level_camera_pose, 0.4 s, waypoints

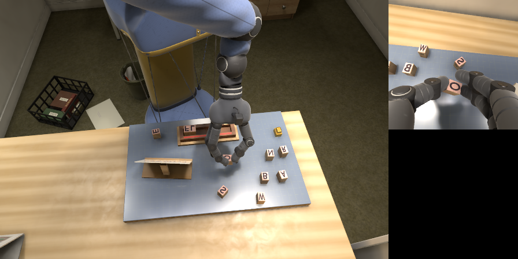R 71 648 306, -1 81 -58, -99 -7 -9, 14, tips 0 -19 176, 15 12 176, -15 22 179. Camera 1572, -4 85 53, 100 4 0
R518662326499581442401493491014t500500500i500500500m500500500

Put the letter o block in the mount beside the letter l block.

R508660343465586461416490553000t500505498i500501500m500490497
